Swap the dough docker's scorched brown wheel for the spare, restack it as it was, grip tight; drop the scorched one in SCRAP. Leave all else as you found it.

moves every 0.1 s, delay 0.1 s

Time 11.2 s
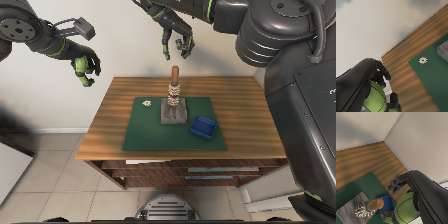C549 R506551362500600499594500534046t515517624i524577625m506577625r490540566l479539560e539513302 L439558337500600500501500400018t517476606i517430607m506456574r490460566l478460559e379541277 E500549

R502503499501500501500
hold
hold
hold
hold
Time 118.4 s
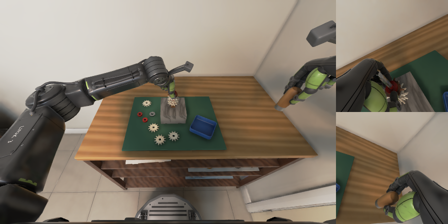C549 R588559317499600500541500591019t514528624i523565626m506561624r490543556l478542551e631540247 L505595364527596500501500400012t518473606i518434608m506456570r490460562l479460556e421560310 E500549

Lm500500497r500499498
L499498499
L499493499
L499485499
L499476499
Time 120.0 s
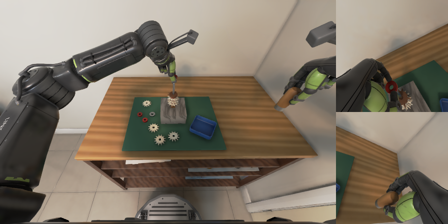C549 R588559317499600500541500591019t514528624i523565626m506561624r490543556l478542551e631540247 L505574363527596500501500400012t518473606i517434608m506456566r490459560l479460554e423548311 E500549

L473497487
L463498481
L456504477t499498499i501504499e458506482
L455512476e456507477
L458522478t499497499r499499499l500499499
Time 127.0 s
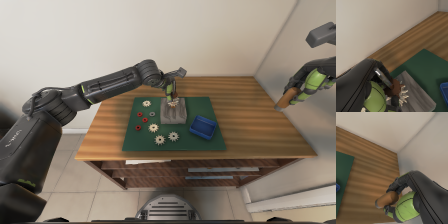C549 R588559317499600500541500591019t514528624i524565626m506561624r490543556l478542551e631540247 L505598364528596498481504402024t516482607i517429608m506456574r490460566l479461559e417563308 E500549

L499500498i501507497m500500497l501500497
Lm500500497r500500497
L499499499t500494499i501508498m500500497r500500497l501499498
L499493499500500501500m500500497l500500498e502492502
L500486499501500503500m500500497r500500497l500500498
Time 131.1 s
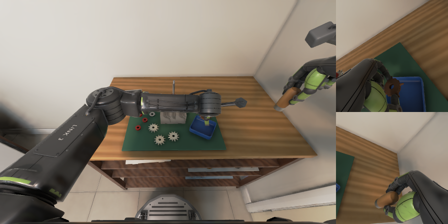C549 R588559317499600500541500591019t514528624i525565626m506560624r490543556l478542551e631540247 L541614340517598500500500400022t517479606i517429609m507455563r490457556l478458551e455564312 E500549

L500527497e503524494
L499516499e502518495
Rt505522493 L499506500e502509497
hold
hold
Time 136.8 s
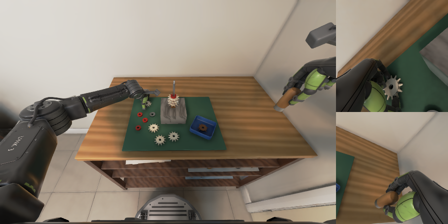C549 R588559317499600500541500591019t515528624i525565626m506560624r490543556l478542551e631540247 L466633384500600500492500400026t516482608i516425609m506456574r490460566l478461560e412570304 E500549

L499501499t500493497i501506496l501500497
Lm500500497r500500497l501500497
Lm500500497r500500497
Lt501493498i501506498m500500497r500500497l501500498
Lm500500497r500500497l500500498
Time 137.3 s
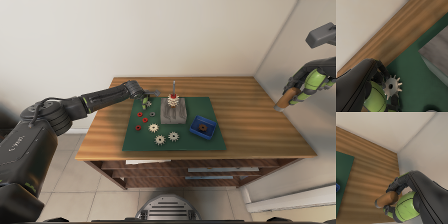C549 R588559317499600500541500591019t515528624i525565626m506560624r490543556l478542551e631540247 L466633384500600500492500400024t516480607i516426607m506456570r490460562l479461556e412570305 E500549

Lm500500497r500500497l500500498
L499496499
L499491499m500500497r500499497l500499498
L499481500
L499471500e496483502
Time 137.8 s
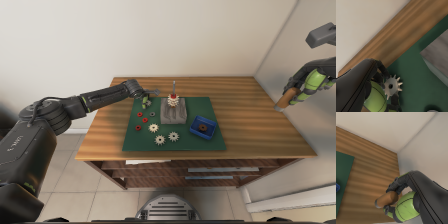C549 R588559317499600500541500591019t515528624i525565626m506560624r490543556l478542551e631540247 L466631384500600500492500400024t516480607i516426607m506456565r490459558l479460553e412569304 E500549

L500461498m500499498r499499499l500499499
L502452497
L505448496500499500500
L508448494500498500500r500498499l500499499
L511449493500497500500e505474504
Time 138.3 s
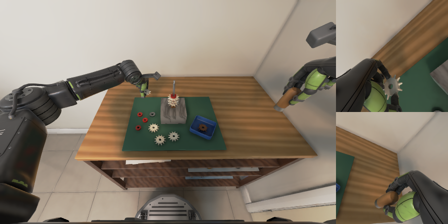C549 R588559317499600500541500591019t515528624i525565626m506560624r490543556l478542551e631540247 L468608383500600500493500400024t516480607i516426607m506455563r490458556l478459551e410559305 E500549

L513449492500497500500e508472504
L514449491500497500500e510473504
L514449490500497500500
L518452488500497500500
L524457485499497500500
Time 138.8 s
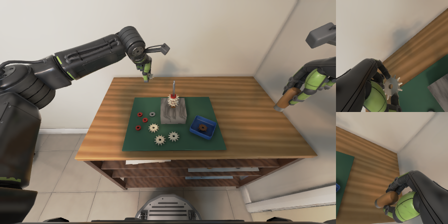C549 R588559317499600500541500591019t515528624i525565626m506560624r490543556l478542551e631540247 L476580378500600501498501400024t516480607i516426607m506455563r490457556l478458551e414545307 E500549

L531465481499498500500
L537474478500499500500
L540483476e526486504
L538491476e527488504
L530497481e522493503
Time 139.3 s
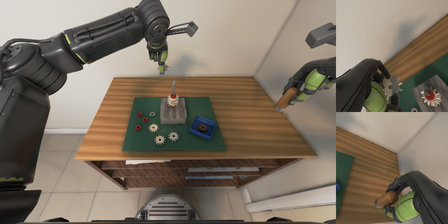C549 R588559317499600500541500591019t515528624i525565626m506560624r490543556l478542551e631540247 L495566368500600500501500400024t516480607i516426607m506455563r490457556l478458551e426535310 E500549

L519499487
L509499493
L502499496
L499499498
hold
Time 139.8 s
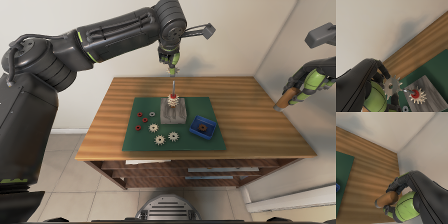C549 R588559317499600500541500591019t515528624i525565626m506560624r490543556l478542551e631540247 L503566363500600500501500400024t516480607i516426607m506455563r490457556l478458551e432533311 E500549

hold
L500503499500496500500
L501509499500492500500
L502515499501488500500
Rt505522493i496482494m500495498 L503518499501485500500
L502516499500486500500
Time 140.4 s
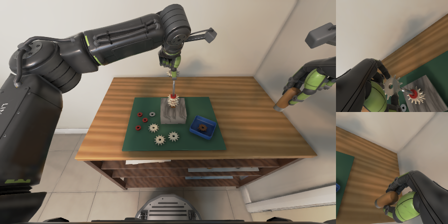C549 R588559317499600500541500591019t515528624i525565626m506560624r490543556l478542551e631540247 L504570363500600500512500401024t516480607i516426607m506455563r490457556l478458551e435534311 E500549

L501514498500491500500
L500511498500496500500
L499510499
L499510499
Rt502522493m500496499 L499512499
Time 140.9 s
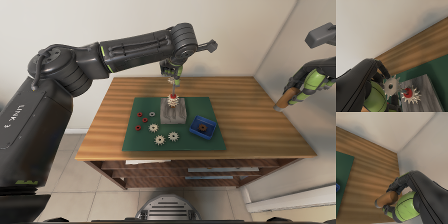C549 R588559317499600500541500591019t517528625i524565626m506560624r490543556l478542551e631540247 L505578363500600500526500404024t516480607i516426607m506455563r490457556l478458551e439538312 E500549

L499515499
L499518499501500498500e497509501
L498520498502500492500e486511500
L497519498504500486500e476517499
Rt503521493i498483494m500496498 L497518499505500483500e473524498
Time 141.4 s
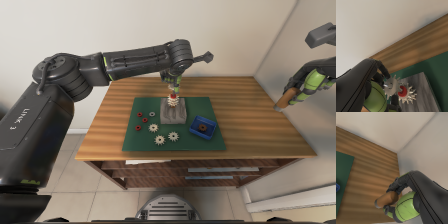C549 R588559317499600500541500591019t516528625i524565626m506560625r490543556l478542551e631540247 L505587363505600501526500404024t516480607i516426607m506455563r490457556l478458551e436543313 E500549

L498517499504500483500e476523497
L499516498502500489500
L500515498501500496500
L500508499t500496500i500504500m500500502r500501502l500501501
Lt499502502i499498503m500500506r500502505l501502505
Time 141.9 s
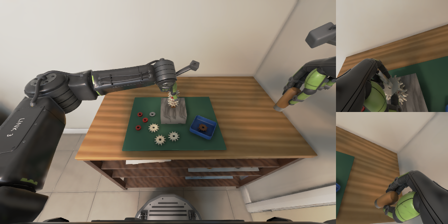C549 R588559317499600500541500591019t515528624i525565626m506560624r490543556l478542551e631540247 L505596363527596508527500404024t516480607i516426607m506455563r490457556l478458551e426552312 E500549

L499498499t500507503i499494504m500503509r500504507l500501505
L499497499t500508503i499493503m500501508r500502507l501502507
L499496499t500507502m500500505
Lt500502500r500499503
hold
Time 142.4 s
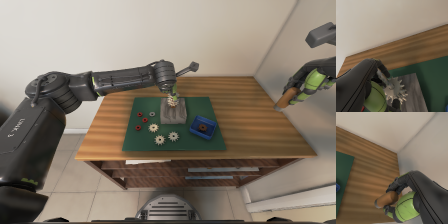C549 R588559317499600500541500591019t515528624i525565626m506560624r490543556l478542551e631540247 L505596363527596507527500404034t515487610i515419611m506457573r490460565l479461559e426553311 E500549

L499499499m500500501r500500501
L499498499
L499493499
L499486499
L499475499
L499466499
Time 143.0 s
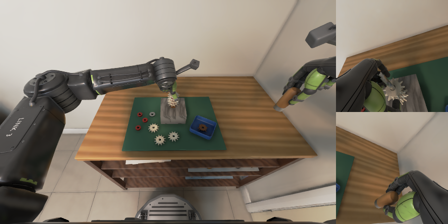C549 R588559317499600500541500591019t515528624i525565626m506560624r490543556l478542551e631540247 L505593363527596507527500404035t516487610i515419611m506457574r490460566l479461560e426551311 E500549

L499461499
L498459499t501495496i501506496e503477499
L493463497t501492499i500501500
L486469494t500496500i500503499m500500499r500500499l500499499
L473481487t500499499i501503498m500499500r499500500l500499500
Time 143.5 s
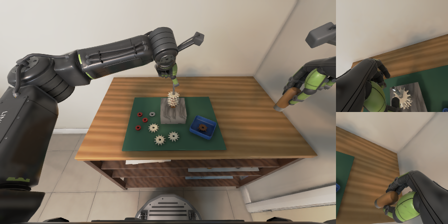C549 R588559317499600500541500591019t515528624i525565626m506560624r490543556l478542551e631540247 L504574363527596507526500404028t516483608i516422609m506457574r490460566l479461560e426541311 E500549

L460492482t500499499i500499500m500499500r499500500
L453504479t500500499i500501500m500500499r500500499l501500500e454505483
L452513477t501496499i501506499m500501500r501500500e453507479
L457524479499504500500i501508498l500501500e455517477
L462534482499507500500e459522475
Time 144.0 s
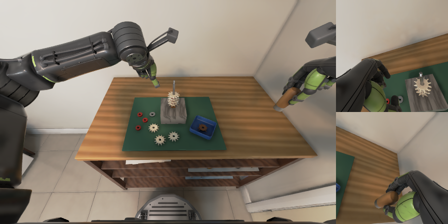C549 R588559317499600500541500591019t515528624i525565626m506560624r490543556l478542551e631540247 L484572353527596508526501404025t516480607i516425609m506456574r490460565l479461559e406541303 E500549

L468541485500508500500t500498500
L471545486500508500500i500501500
L473546487500509500500
L474547488500508500500t500500499i500502499
L476548488500508500500t500497499i501504499m500500498r500500499l501499499
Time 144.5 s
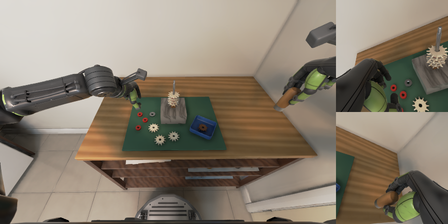C549 R589559317499600500541500591019t515528624i525565626m506560624r490543556l478542551e631540247 L467594345527596504512500401018t517476607i517431608m506457574r490460566l478461559e386555288 E500549

L478548489500508500500t500499500i500501500m500499500r499500500l501500500e482515474
L484547492500505500500i500498501m500500501e490513483
L491543495500502500500m500500501r500500501l500500501
L496532497
L498519499
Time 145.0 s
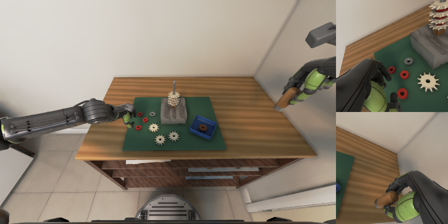C549 R589559317499600500541500591019t515528624i525565626m506560624r490543556l478542551e632540247 L458620341527596500501500400016t517475606i517431608m506457574r490460566l479461559e379564278 E500549

L500508499
L500502499
hold
hold
L503502499
L506507499
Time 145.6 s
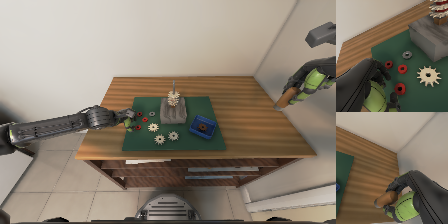C549 R589559317499600500541500591019t515528624i525565626m506560624r490543556l478542551e632540247 L457626341527596500501500400017t517475606i517431608m506457574r490460566l479461560e379566277 E500549

Rt503522493i496482494m500495498 L507510499
L507511499
L504511498
L501508499
L499504499
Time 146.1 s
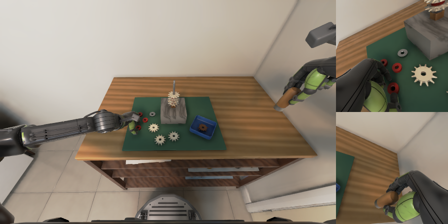C549 R588559317499600500541500591019t515528624i524565626m506560624r490543556l478542551e631540247 L460632341527596500501500400017t517475606i517431608m506457574r490460566l479461560e381570279 E500549

L499501499
hold
Lt501495500i500505500
hold
Li501505500
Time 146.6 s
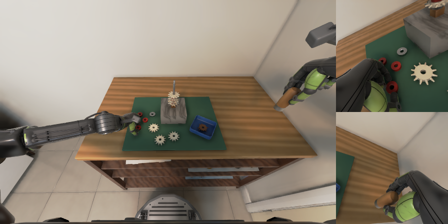C549 R589559317499600500541500591019t515528624i524565626m506560624r490543556l478542551e631540247 L460633341527596500501500400013t517473607i517433608m506457574r490460566l479461560e382571279 E500549

Lt499501499i500501499
Lt500498498i501503498m500500498r500500498l500500498
Lm500500497r500500497
Lm500500497r500500497l501500497
Lt500496499i500505499m500500497r500500497
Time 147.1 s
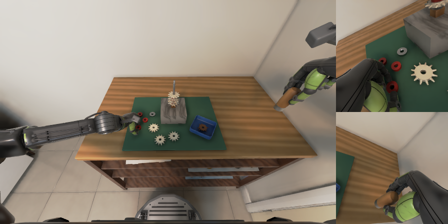C549 R589559317499600500541500591019t515528624i524565626m506560624r490543556l478542551e631540247 L460633341527596501501500400012t518472606i518434607m506457572r490460564l479461558e382571279 E500549

Lt500497499i500504499m500500497r500500497l501499497
Lt500498499m500500497r500500497
Lm500500497r500499498l500499498
L499499499
L499494499r499499499
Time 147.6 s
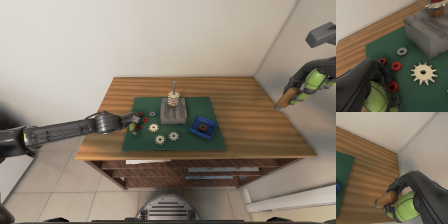C549 R589559317499600500541500591019t515528624i524565626m506560624r490543556l478542551e631540247 L460633341527596501501500400012t518472606i517434608m506456567r490459560l479460554e382571279 E500549

L500487499
L500476500
L500467500e496483501
L502458501e498479504
L505452502e500480506
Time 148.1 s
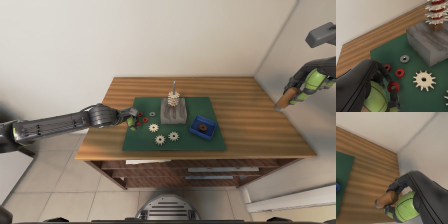C549 R589559317499600500541500591019t515528624i524565626m506560624r490543556l478542551e632540247 L461621341527596501501500400011t518472606i517435608m506457567r490459559l479460554e381567279 E500549

L510450505e504479511
L515450507
L517450509
L518452510
L520453511
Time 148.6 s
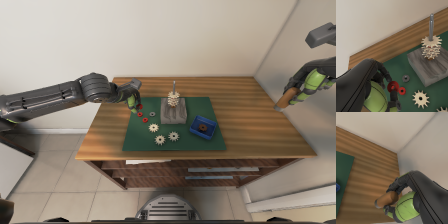C549 R589559317499600500541500591019t515528624i524565626m506560624r490543556l478542551e631540247 L468595345527596501501500400011t518472606i517435608m506457566r490459559l479460554e384555286 E500549

L522454511
L527458514e527477523
L532465517e532478524
L538474520e538483525
Rt502521494i498483494 L541481521
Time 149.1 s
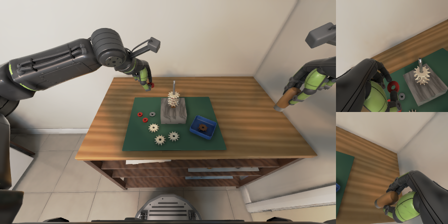C549 R588559317499600500541500591019t515528624i524565626m506560624r490543556l478542551e631540247 L483573353528596500501500400011t518472606i517435608m506457566r490459559l479460554e398544298 E500549

L539490520t499497499i501504499
L535495518m500499500r500499499
L525499513t499496499i501505498m500499499l500499499
L514499507i501506497m500499498r500499498l500499498
L505499502i501505498m500499497r500499498
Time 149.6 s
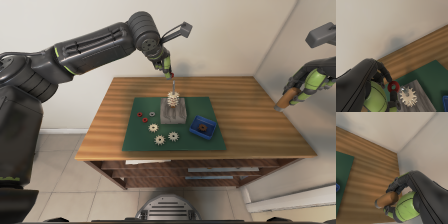C549 R588559317499600500541500591019t514528625i525564626m506560624r490543556l478542551e631540247 L501569362527596500501500400011t517472607i518435608m506456566r490458559l478459553e417540308 E500549

Rt504520494i497485495m500496498 Lt500498499i500503499m500500499
L499499499m500501501r500500501l500501501
Lm500501502
L500500499m500500502
L502505500
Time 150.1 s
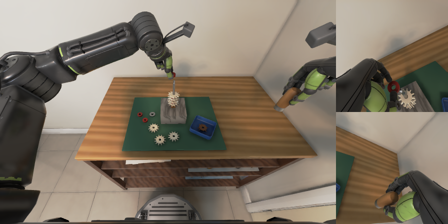C549 R588559317499600500541500591019t514528625i525564626m507560624r490543556l478542551e631540247 L502569363528596500501500400011t517472607i517435608m506456566r490458558l478459553e419540309 E500549

L504510500
L503512500
Rt504521493i496484494m499495498 L502512500
L501512499
L500511498e499504500
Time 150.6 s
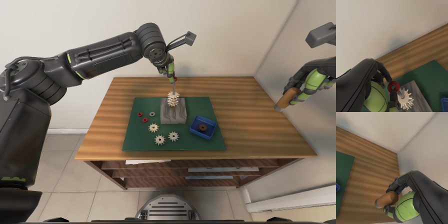C549 R588559317499600500541500591019t514528624i524565626m506560624r490543556l478542551e631540247 L504575364528596500501500400011t517472607i517435608m506456566r490458559l478459553e421543310 E500549

L499512498e499503500
L499514499
L499518499
L499521499
L499521499
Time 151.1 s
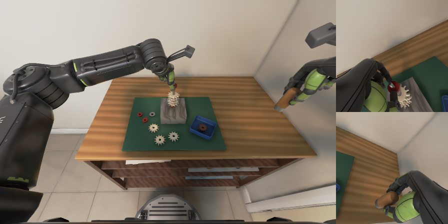C549 R588559317499600500541500591019t515528624i523565626m505560624r490543556l478542551e631540247 L504584364528596500501500400011t517472607i517435608m506456566r490458559l478459553e420547310 E500549

L499521499
L499518499
L499514498i500502499r500500501
L499507498t500499500i500501500r500500501
Lt500501500i500499500r500500499
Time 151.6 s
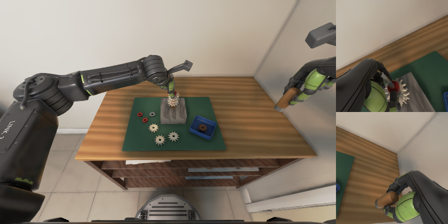C549 R588559317499600500541500591019t515528624i523565626m505560624r490543556l478542551e631540247 L504595363528596500501500400011t517472607i517435608m506456566r490458559l478460553e420553310 E500549

Lt500504500i500497500r500500499
Lt499505500i499495500
Lt500503500m500500502r500500502l500500502
Lm500501505r500501504l500500503
Lm500501505r500501505l500500503
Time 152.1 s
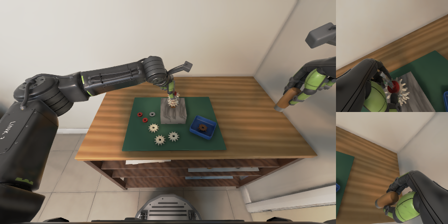C549 R588559317499600500541500591019t515528624i523565626m505560624r490543556l478542551e631540247 L504595363528596500501500400018t517476607i517431608m506456568r490458560l478460554e420554310 E500549

Lm500500505r500501504
Lm500500503r500501503l500500502
Lr500500502
Lm500500501
Lr500500501l501501502
L499498499
L499493499
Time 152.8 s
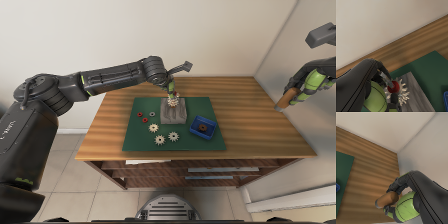C549 R588559317499600500541500591019t515528624i523565626m505560624r490543556l478542551e631540247 L504595363528596500501500400018t517476607i517430608m506456574r490459566l478460558e420553310 E500549

L499486499
Re500500500 L499477499e502485501
L499469499
L499463500
L499462499t499505500i499494500
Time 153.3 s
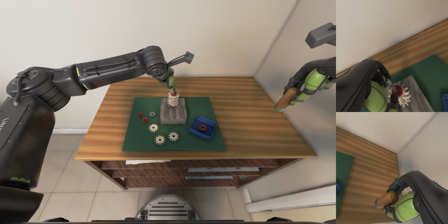C549 R588559317499600500541500591019t515528624i523565626m505560624r490543556l478542551e631540247 L504586363528596500501500400018t517476607i517430608m506456574r490460566l479461560e420548310 E500549

L497464494t498511503i498489503
L494470487
L488481474e487488494
L483492463e476492490
L480503456
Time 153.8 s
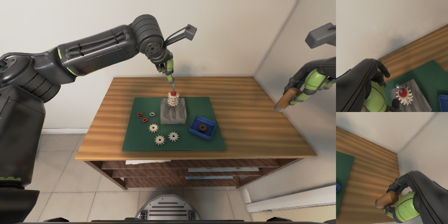C549 R588559317499600500541500591019t515528624i523565626m505560624r490543556l478542551e631540247 L502569358528596500501500400034t515487610i515420611m506456574r490460566l479461560e417540308 E500549

Rt503522493i498483494 L481512454
L484524459499500504500
L487535465499500508500
L490544472499500509500
L492547478500500509500e503513503
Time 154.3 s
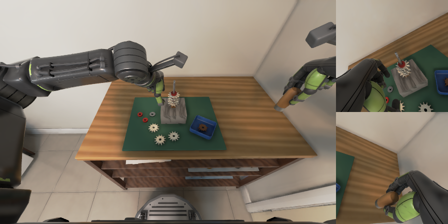C549 R588559317499600500541500591019t514528624i524565626m506560624r490543556l478542551e631540247 L493579336522598501501500400034t515487610i515419611m506456574r490460566l479461560e407542304 E500549

L493548480500500509500
L494548481500500509500
L495549483500501509500
L495549486500500509500
L496546490e510521503
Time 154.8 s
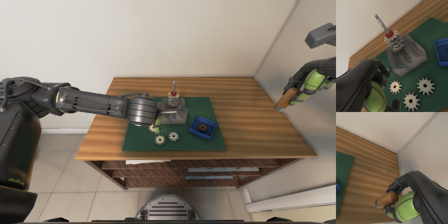C549 R588559317499600500541500591019t514528624i524565626m506560624r490543556l478542551e631540247 L489606326505600500501500400034t515487610i515419611m506456574r490460566l479461560e411553307 E500549

L497541493500500502500
L498529496
L499517498
L499507499
hold
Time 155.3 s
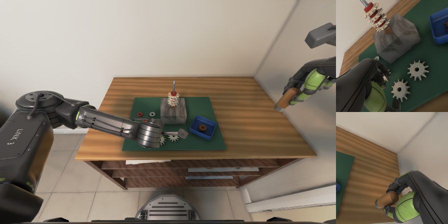C549 R588559317499600500541500591019t514528624i524565626m506560624r490543556l478542551e631540247 L488625323500600500501500400034t515487610i515419611m506456574r490460566l479461560e414563307 E500549

hold
hold
L500503500500499499500
L501508499500497499500
L501512499500497500500
L500512499500497500500
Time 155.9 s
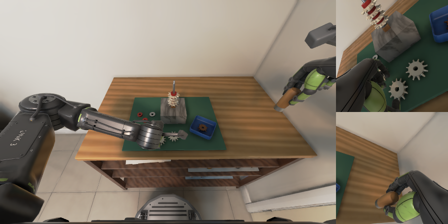C549 R588559317499600500541500591019t514528624i524565626m506560624r490543556l478542551e631540247 L488628323500600500503500400034t515487610i515419611m506456574r490460566l479461560e414565307 E500549

L500510499
L499508499t501495497i501506497
L499505499t501494499i500501500
L499502499t500496499i500503499m500500499r500500499l500500499
L499501499t500497498i501508498m500500501r499500500l501500500
